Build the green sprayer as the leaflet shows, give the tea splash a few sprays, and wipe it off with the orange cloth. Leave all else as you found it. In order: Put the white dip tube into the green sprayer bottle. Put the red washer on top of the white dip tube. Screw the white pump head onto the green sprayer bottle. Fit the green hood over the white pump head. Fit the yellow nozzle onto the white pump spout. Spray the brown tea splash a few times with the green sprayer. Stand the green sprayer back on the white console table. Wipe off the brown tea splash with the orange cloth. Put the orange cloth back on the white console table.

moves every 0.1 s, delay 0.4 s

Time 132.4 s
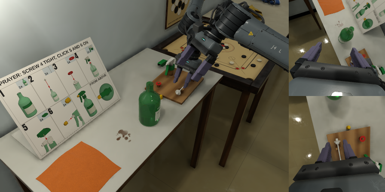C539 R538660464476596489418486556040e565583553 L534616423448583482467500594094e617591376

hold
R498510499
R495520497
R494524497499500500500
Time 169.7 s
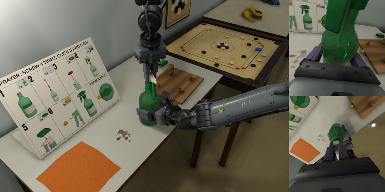C539 R503626428501600501593499538016e518531494 L501662431437534570575500567081e596584362

hold
R499500499499500501534
hold
hold
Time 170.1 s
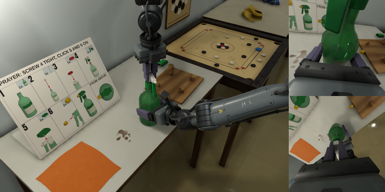C539 R503626428501600501593499538016e518531494 L501662431437534570575500567081e596584362

hold
hold
R500500501
R500500501500499500500
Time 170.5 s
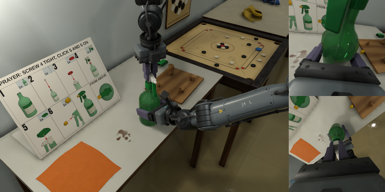C539 R503626428501600501593499538017e518531494 L501662431437534570575500567081e596584362

R500495500500484500500
R500489500500464500500
R500486500500452500500
R500487501500449500500
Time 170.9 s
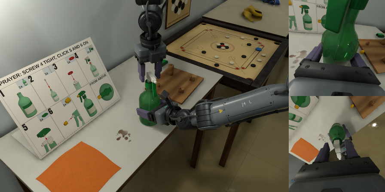C539 R503626428500600500593500538050e517531495 L501662431437534570575500566081e596584362

R500491500500448500500
R500496500500448500500e500480496
R500499500500449500500
R500500500500449500500
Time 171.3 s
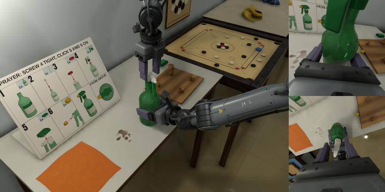C539 R503622428500600500566500575050e516526495 L501662431437534570575500566081e596584362

R500500500500449500500
R499500500500449500500
R500500500500448500500
R500500500500448500500
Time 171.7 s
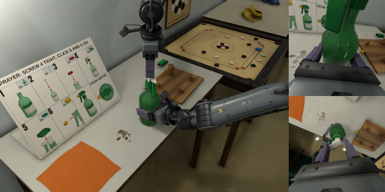C539 R503619428500600500494500600050e516518493 L501662431437534570575500566081e596583362

R500504500500449500500e502491494
R500509500500449500500e501502496
R500513500500449500500e499511498
R499514500500449500500e500515499
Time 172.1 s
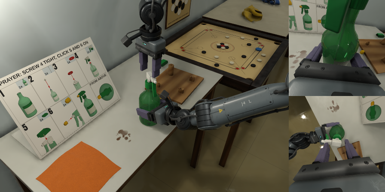C539 R503620428500600500419500558050e517510489 L501662431437534570575500566081e596583362

R500510500500464500500e500511500
R500504500500485501500e500505501
hold
hold
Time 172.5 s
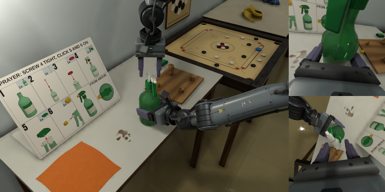C539 R503623428500600500400500494050e518512488 L501662431437534570575500566081e596584362

hold
hold
hold
hold
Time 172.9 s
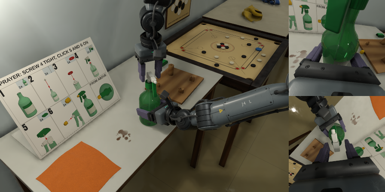C539 R503626428500600500408500462050e518515488 L501662431437534570575500566081e596583362

hold
hold
R500500500500500499460
R500500500500500499460
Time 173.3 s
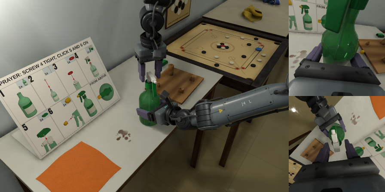C539 R503626428500600500407500462050e518515488 L501662431437534570575500566081e596583362

R500500500500500500460
hold
R500500500500500500460
R500500500500500500472
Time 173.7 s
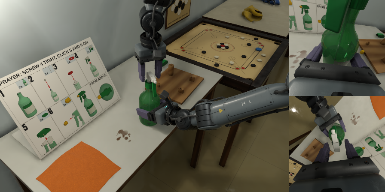C539 R503626428500600500407500462050e518515488 L501662431437534570575500566081e596583362

hold
hold
R499500500500507500500
R499500499500527500500
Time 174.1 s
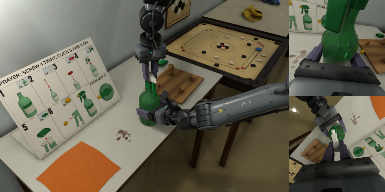C539 R503626428500600500407500462017e518515488 L501662431437534570575500567081e596583362

R500500499500546500500
R500500500499553500500
R500500500499554500500
R499500499499555500500
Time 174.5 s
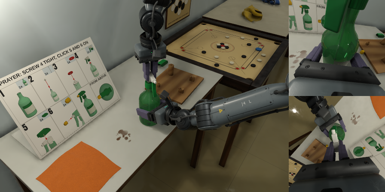C539 R503626428500600500406500466016e518515488 L501662431437534570575500566081e596583362

R500500499500555500500
R500500499499554500500
R500500499499554500500
R500500499499554500500
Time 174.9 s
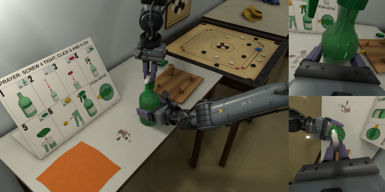C539 R503626428500600500413500549016e517524492 L501662431438534570575500566081e596583362

R500500499499554500500e500508504
R500500499499554500500e499502502
R499500499499554500500e499500501
R500500499499554501500e499501502
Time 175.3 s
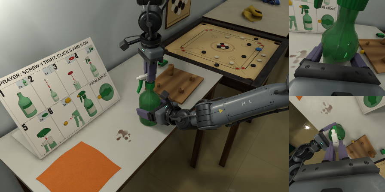C539 R503626428500600501467500595016e517529494 L501662431437534570575500566081e596583362

R500500499499552501500e499499502
R500500499499546500500
R499500499499538500500e500502503
R499500499499528501500e499498501
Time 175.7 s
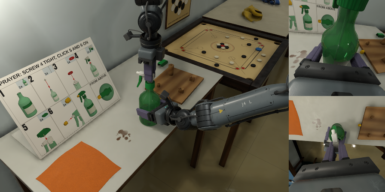C539 R503626428501600500556499583016e518531494 L501662431437534570575500566081e596584362

R499500499499519501500
hold
R499499499499503500500
hold
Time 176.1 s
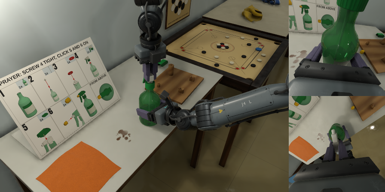C539 R503626428501600500593499538016e518532494 L501662431438534570575500566082e596584362

R500500499
R500500499499499501500
L500499500500500501505
hold
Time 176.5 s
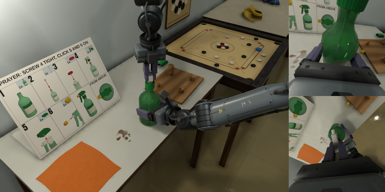C539 R503626428501600501598499521016e518532494 L501662431438534570575500566082e596584362

R500500499499506500500 L500500500500500500505
R500500499499518500500e499500502
R500500499499523501500e498495501
R500500498499515500500
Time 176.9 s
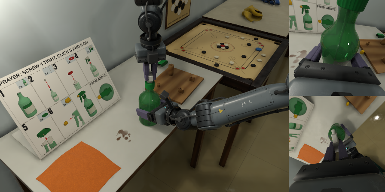C539 R503626428500600501598499521016e518532494 L501662431437534570575500567084e596584362

hold
hold
hold
hold
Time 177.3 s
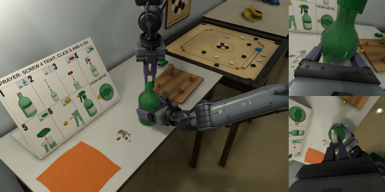C539 R503626429500600501600500503016e518531494 L501662431439534572576500565084e596583362

hold
hold
hold
hold
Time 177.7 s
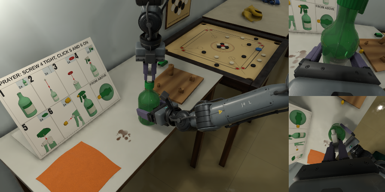C539 R503626429500600502600500499016e518530493 L501662431439534572576500565083e596583362

hold
hold
hold
hold
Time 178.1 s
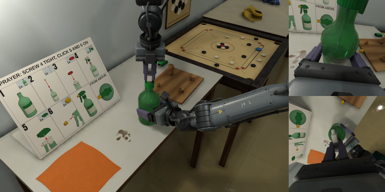C539 R503626429500600502600500499016e518530493 L501662431439534572576500565083e596583362

hold
hold
hold
hold
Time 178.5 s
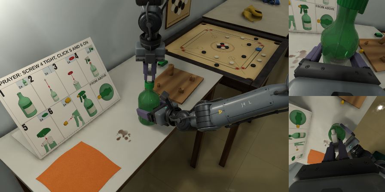C539 R503626429500600502600500499016e518530493 L501662431439534572576500565083e596583362

hold
hold
hold
hold
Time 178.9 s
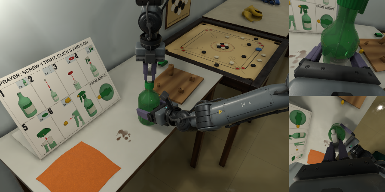C539 R503626429500600502600500499016e518530493 L501662431439534572576500565083e596583362

hold
hold
hold
hold
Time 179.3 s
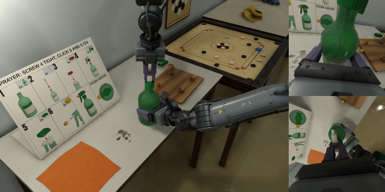C539 R503626429500600502600500499016e518530493 L501662431439534572576500565083e596583362

hold
hold
hold
hold
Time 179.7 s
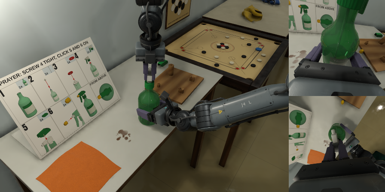C539 R503626429500600502600500499016e518530493 L501662431439534572576500565083e596583362

hold
hold
hold
hold
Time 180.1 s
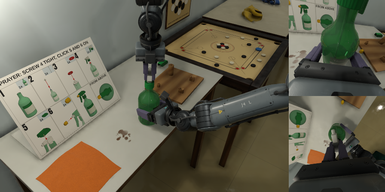C539 R503626429500600502600500499016e518530493 L501662431439534572576500565083e596583362

hold
hold
hold
hold
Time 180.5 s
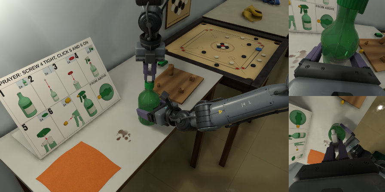C539 R503626429500600502600500499016e518530493 L501662431439534572576500565083e596583362

hold
hold
hold
hold
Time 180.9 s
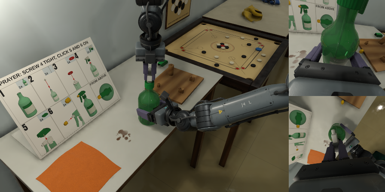C539 R503626429500600502600500499016e518530493 L501662431439534572576500565083e596583362

hold
hold
hold
hold
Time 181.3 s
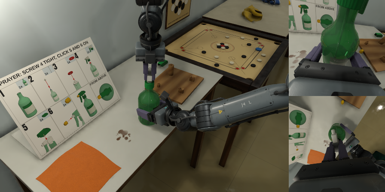C539 R503626429500600502600500499016e518530493 L501662431439534572576500565083e596583362

hold
hold
hold
hold
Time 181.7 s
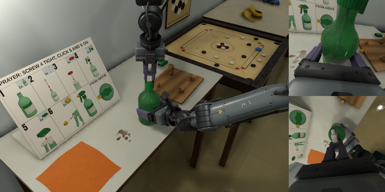C539 R503626429500600502600500499016e518530493 L501662431439534572576500565083e596583362

hold
hold
hold
hold
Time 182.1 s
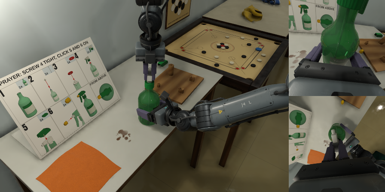C539 R503626429500600502600500499016e518530493 L501662431439534572576500565083e596583362

hold
hold
hold
hold
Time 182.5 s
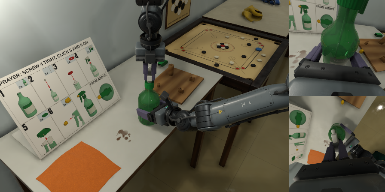C539 R503626429500600502600500499016e518530493 L501662431439534572576500565083e596583362

hold
hold
hold
hold
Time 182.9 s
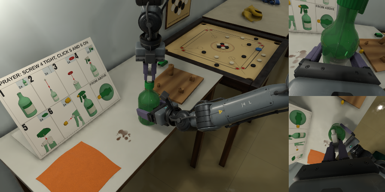C539 R503626429500600502600500499016e518530493 L501662431439534572576500565083e596583362

hold
hold
hold
hold
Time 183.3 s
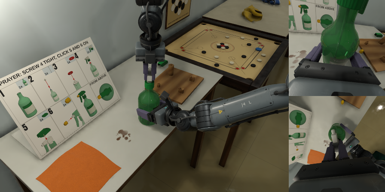C539 R503626429500600502600500499016e518530493 L501662431439534572576500565083e596583362

hold
hold
hold
hold
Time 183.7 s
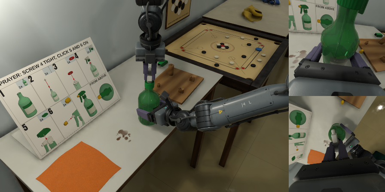C539 R503626429500600502600500499016e518530493 L501662431439534572576500565083e596583362

hold
hold
hold
hold
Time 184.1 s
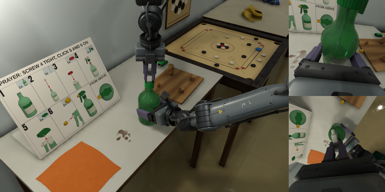C539 R503626429500600502600500499016e518530493 L501662431439534572576500565083e596583362

hold
hold
hold
hold
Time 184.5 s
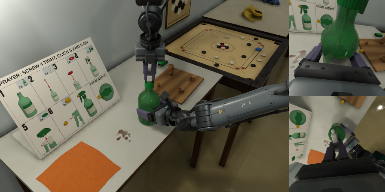C539 R503626429500600502600500499016e518530493 L501662431439534572576500565083e596583362

hold
hold
hold
hold
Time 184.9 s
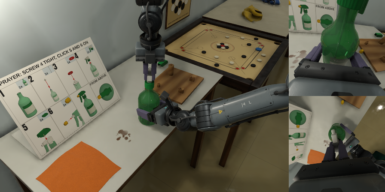C539 R503626429500600502600500499016e518530493 L501662431439534572576500565083e596583362

hold
hold
hold
hold
